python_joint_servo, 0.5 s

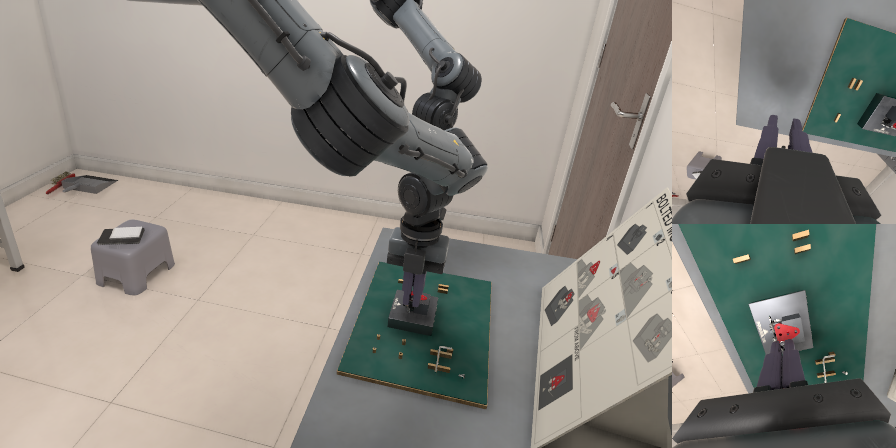R joints 48 15 -93 75 -63 -35 -122, 367 -50 71, 0 -1 -100, 100 -9 0, 6. L joints 46 41 -85 96 -66 -34 136, 361 202 122, 0 0 -100, 0 -100 0, 20. Torso joints 653. Base. Camera 380 -804 629, -18 85 -49, 97 22 3
right.servo_j([0.834, 0.263, -1.629, 1.307, -1.095, -0.611, -2.134])
right.gripper.move(0.006)
left.servo_j([0.804, 0.719, -1.482, 1.680, -1.156, -0.597, 2.376])
left.gripper.move(0.020)
torso.move(0.653)
base.move(0.000, 0.000, 0.000)

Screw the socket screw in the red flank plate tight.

right.servo_j([0.612, 0.260, -1.291, 1.296, -1.173, -0.847, -1.158])
right.gripper.move(0.000)
left.servo_j([0.804, 0.718, -1.482, 1.677, -1.154, -0.598, 2.374])
torso.move(0.654)
